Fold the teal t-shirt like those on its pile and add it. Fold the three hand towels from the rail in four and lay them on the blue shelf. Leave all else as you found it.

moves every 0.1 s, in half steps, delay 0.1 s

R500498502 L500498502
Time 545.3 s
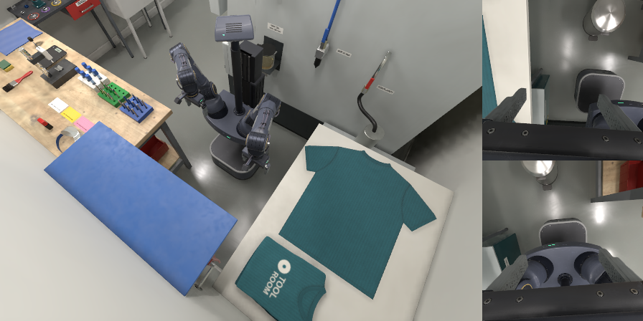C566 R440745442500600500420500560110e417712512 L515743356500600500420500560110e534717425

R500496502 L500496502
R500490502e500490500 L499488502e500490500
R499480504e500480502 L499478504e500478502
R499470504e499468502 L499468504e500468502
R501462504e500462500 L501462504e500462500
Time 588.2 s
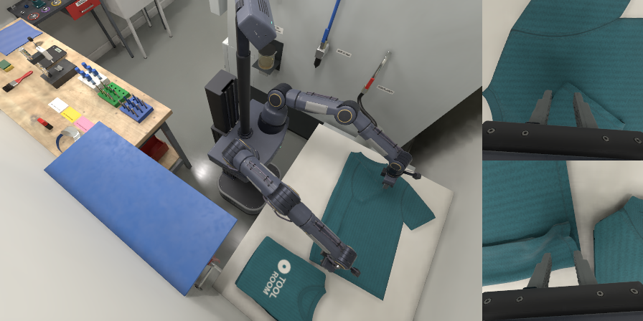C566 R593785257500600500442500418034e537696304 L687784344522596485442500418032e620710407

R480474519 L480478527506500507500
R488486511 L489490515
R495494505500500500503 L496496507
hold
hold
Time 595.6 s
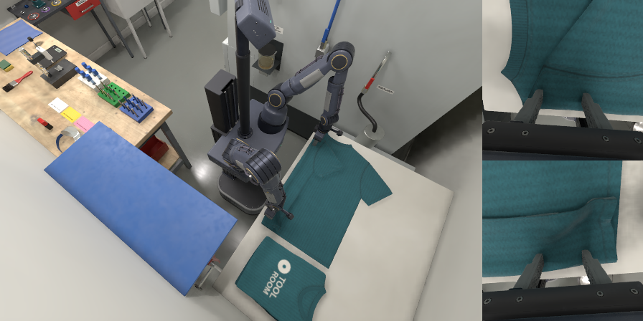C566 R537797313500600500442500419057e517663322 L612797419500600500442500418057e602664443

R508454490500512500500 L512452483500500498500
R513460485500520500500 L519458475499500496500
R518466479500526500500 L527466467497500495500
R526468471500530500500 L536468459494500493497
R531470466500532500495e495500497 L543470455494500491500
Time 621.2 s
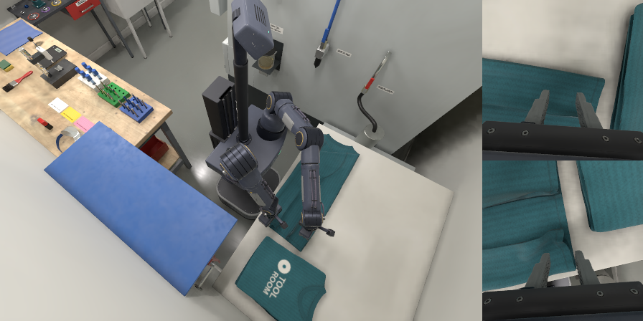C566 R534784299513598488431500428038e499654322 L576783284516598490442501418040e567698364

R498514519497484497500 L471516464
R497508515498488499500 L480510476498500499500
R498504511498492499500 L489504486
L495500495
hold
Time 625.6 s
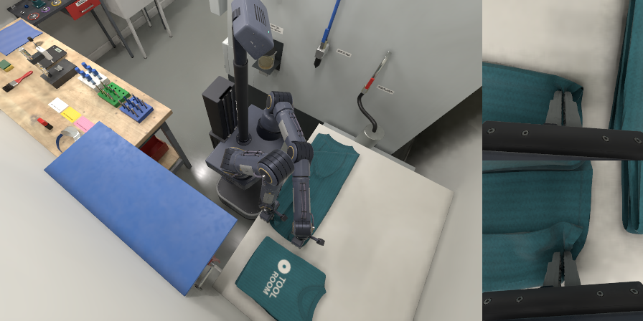C566 R536799306517598487442499419004e528664321 L571799277517598487442499419003e562714358

hold
R501496506 L501494504
R502486508 L503486505
R502474510 L506472509502500501500
R503462512502498501500 L507462511
R505460513 L509458512
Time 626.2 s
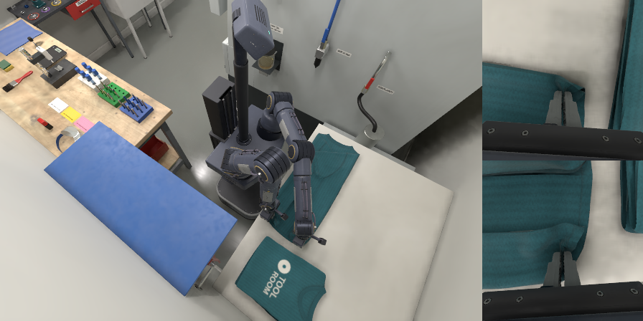C566 R537796307517598488442500419004e524661323 L573796278516598489442500419003e563712359

R507460513500500502500 L509460514500500502500
R510462518500500502500 L512460516
R511462520502500501500 L513462520503500503500
R511462522502500501500 L515462521
R511464522501500504500 L515464521
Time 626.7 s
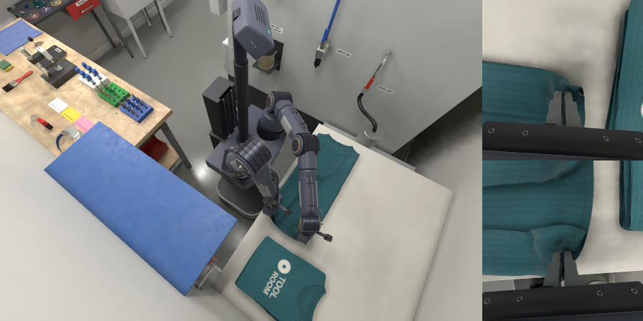C566 R539786311515598490442500418004e510654327 L575786281514598490442500419003e566704362

R514466524 L518464523500500502500
R514472524502500501500 L518470525
R513478520502500501500 L513478520502500501500
R509484514 L508484515502500501500
R504492509 L504492507
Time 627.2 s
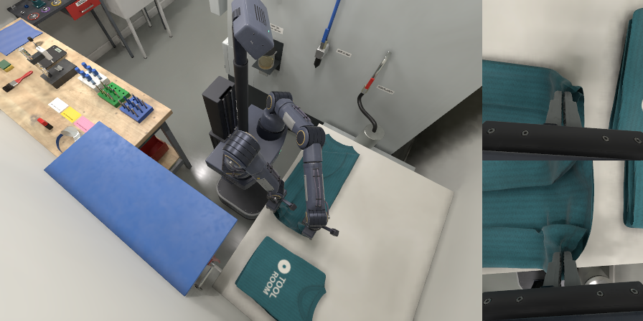C566 R542779316513599491442500418004e501651331 L579779286513599491442500419003e569696366

hold
hold
hold
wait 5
R501492506 L503492505
R502484510 L507484511
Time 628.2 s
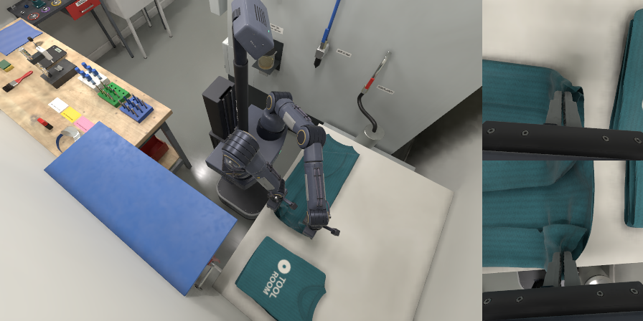C566 R543778316513599491442500418004e501651332 L580778286513599491442500419003e570695366

R506472517500500502500 L512470516500498502500
R512464524 L517462521
R517456529503500503500 L522454526501500504500
R518452533 L525452529
R518454535503500503500 L528452531503500503500
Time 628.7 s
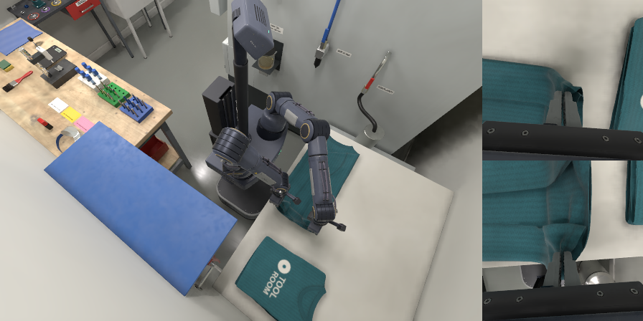C566 R546770321511599492442500418004e493650334 L584770291511599492442499418003e573690370

R521456536 L526456533
R523458536503500503500 L527458535503500503500e527476529
R523460538 L527460537503500503500e527476529
R523464538503500503500 L529462536503500503500
R526464539 L528464539
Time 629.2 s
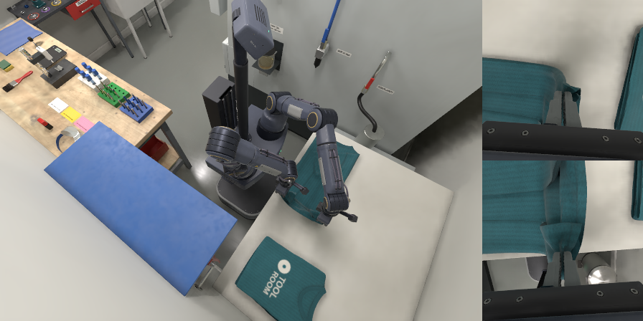C566 R551759330509599494442500418004e487649335 L591759299508599494442500418003e579682377

R526468539503500503500 L528468541502500501500
R528468541 L530468542503500503500
R530472542503500503500 L530470542503500503500
R529472545 L531470544503500503500
R526476539503500503500 L528476541
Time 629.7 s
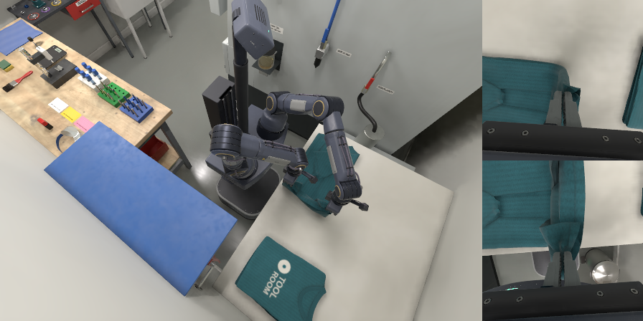C566 R558752340506600496442500418004e490649337 L599751309506600496442500419003e583676386

R522482534 L525480535500500502500
R518488525 L516486525500500502500
R510492518 L512490518
R502494510
hold
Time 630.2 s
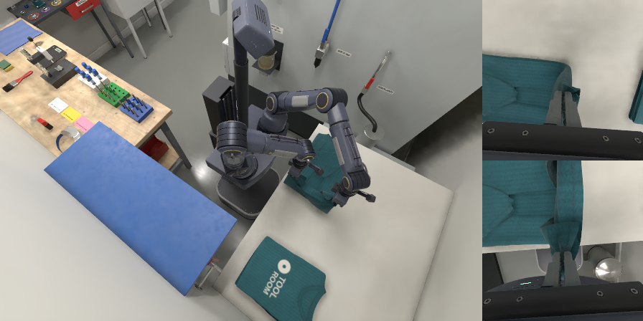C566 R563748346505600497442500418004e494648339 L604748315504600497442500419003e586672392

hold
hold
R500500502
hold
R499500502500500502500
hold
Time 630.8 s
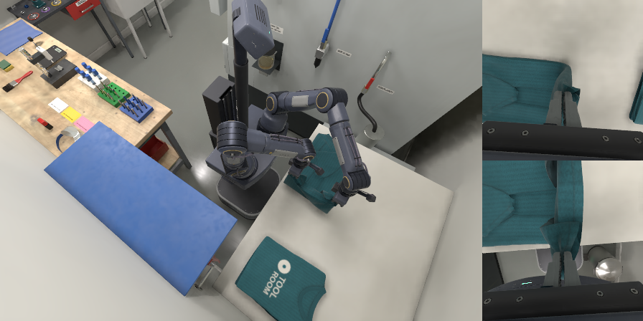C566 R563748346505600497442500418004e494648339 L604748315504600497442500419003e586672392

hold
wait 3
B500502500
B500504500
R500498502 B500506500
B500507500
